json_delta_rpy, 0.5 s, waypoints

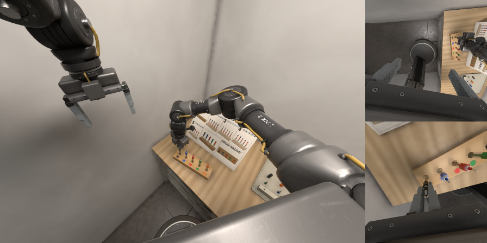R 536 -104 129, 1 0 -100, -89 -45 0, 11. L 431 119 543, -8 -2 -100, 25 -97 0, 110. Base. Camera 128 -20 787, 67 -17 -72, -24 -97 0

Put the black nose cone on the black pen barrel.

{"right": {"position": {"x": 0.2, "y": 0.0, "z": -3.2}, "rotation": {"roll": 0.0, "pitch": -0.1, "yaw": 0.0}, "grip": 0.07}, "left": {"position": {"x": -0.2, "y": 0.1, "z": 0.1}}, "base": {"forward": 0.0, "left": -0.1, "turn_left": 0.0}}
